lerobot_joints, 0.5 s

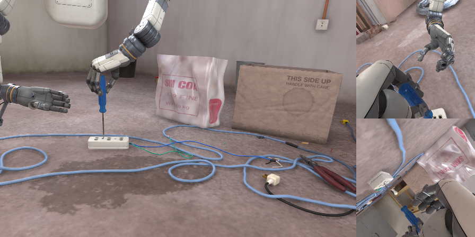R joints 26 20 -79 31 -5 66 -73, 391 -26 122, 74 67 3, -64 72 -28, 50, tips 15 14 124, 21 79 125, 4 79 125, -12 80 122, -27 82 109. L joints 71 30 -118 51 -23 56 88, 433 120 193, -25 -13 -96, -13 99 -10, 10, tips 17 -34 123, 21 -58 126, 3 -60 124, -13 -52 122, -28 -55 109. Torso joints 15. Camera 1246 157 329, -93 25 -26, 24 97 7
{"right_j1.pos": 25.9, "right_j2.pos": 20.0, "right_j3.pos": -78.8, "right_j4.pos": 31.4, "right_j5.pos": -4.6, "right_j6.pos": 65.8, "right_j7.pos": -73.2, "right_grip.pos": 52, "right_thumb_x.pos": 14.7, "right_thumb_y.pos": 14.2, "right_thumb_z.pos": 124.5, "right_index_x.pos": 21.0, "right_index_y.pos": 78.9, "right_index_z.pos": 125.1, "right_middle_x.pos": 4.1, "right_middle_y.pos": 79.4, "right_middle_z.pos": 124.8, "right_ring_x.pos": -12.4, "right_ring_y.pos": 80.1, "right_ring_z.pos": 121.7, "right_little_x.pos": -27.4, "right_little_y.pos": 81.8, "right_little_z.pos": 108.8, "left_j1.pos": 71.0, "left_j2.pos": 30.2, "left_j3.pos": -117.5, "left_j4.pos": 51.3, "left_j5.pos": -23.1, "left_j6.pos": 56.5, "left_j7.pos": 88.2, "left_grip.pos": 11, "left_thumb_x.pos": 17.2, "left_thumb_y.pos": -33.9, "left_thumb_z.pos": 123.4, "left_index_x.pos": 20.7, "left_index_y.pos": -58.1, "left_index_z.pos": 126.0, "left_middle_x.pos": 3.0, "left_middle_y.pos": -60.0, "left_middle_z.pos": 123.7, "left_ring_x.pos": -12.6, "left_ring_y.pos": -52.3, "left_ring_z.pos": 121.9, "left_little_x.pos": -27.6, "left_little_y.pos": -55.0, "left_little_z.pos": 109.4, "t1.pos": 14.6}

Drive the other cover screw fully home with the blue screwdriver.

{"right_j1.pos": 25.9, "right_j2.pos": 19.9, "right_j3.pos": -78.8, "right_j4.pos": 31.4, "right_j5.pos": -4.6, "right_j6.pos": 65.8, "right_j7.pos": -73.2, "right_grip.pos": 52, "right_thumb_x.pos": 14.8, "right_thumb_y.pos": 14.0, "right_thumb_z.pos": 124.7, "right_index_x.pos": 21.0, "right_index_y.pos": 79.1, "right_index_z.pos": 125.1, "right_middle_x.pos": 4.1, "right_middle_y.pos": 79.6, "right_middle_z.pos": 124.8, "right_ring_x.pos": -12.4, "right_ring_y.pos": 79.9, "right_ring_z.pos": 121.7, "right_little_x.pos": -27.4, "right_little_y.pos": 81.8, "right_little_z.pos": 108.8, "left_j1.pos": 76.5, "left_j2.pos": 45.6, "left_j3.pos": -123.8, "left_j4.pos": 83.7, "left_j5.pos": -21.8, "left_j6.pos": 15.9, "left_j7.pos": 110.1, "left_grip.pos": 1, "left_thumb_x.pos": 16.3, "left_thumb_y.pos": -61.9, "left_thumb_z.pos": 111.4, "left_index_x.pos": 19.8, "left_index_y.pos": -42.6, "left_index_z.pos": 119.8, "left_middle_x.pos": 4.7, "left_middle_y.pos": -44.3, "left_middle_z.pos": 115.3, "left_ring_x.pos": -12.6, "left_ring_y.pos": -52.0, "left_ring_z.pos": 121.9, "left_little_x.pos": -27.9, "left_little_y.pos": -55.8, "left_little_z.pos": 109.4, "t1.pos": 14.7}
